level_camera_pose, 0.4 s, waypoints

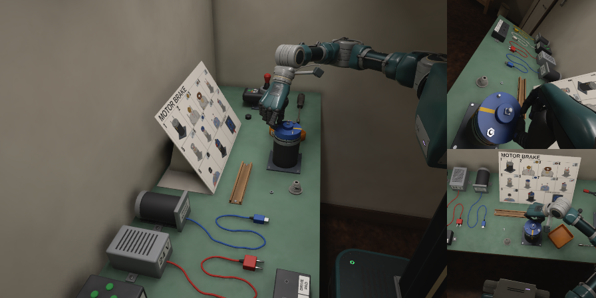R 149 540 845, 1 100 0, -55 0 -84, 2, tips 17 34 106, 18 59 108, 6 43 70, -10 40 62, -22 40 57. Base. Camera 682, -2 59 80, 100 4 0
R537635461501600500445500416002t500500500i500500500m500500500r500500500l500500500 B500500500

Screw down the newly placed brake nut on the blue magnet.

R537635461501600500532500405000t500505501i500496500m500500505r500500504l501499503
